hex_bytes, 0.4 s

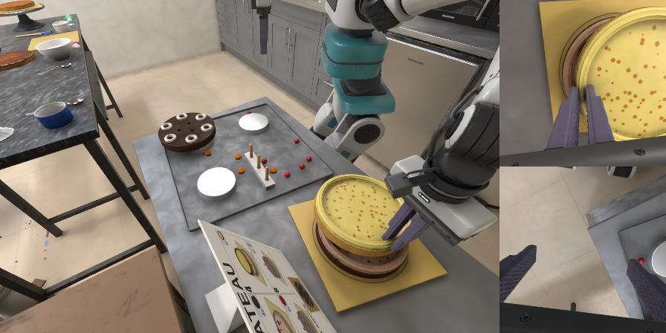R 43 327 1000, 0 100 0, -8 0 -100, 128. L 259 436 219, -1 100 2, -36 -3 93, 10. Base. Camera 545, -3 71 70, 100 5 0

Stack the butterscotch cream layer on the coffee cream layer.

80080080080080080000080270E7F4800800800FFF800800800
